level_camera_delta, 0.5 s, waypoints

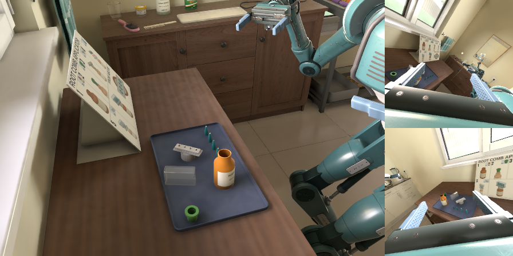R 180 336 948, -58 16 -80, -80 7 60, 110. L 288 249 453, -65 7 76, 68 -38 62, 110. Base. Camera 637, -3 59 80, 100 4 0

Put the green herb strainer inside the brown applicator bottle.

R498501499500500500500 L498501499500500500500 B547535615
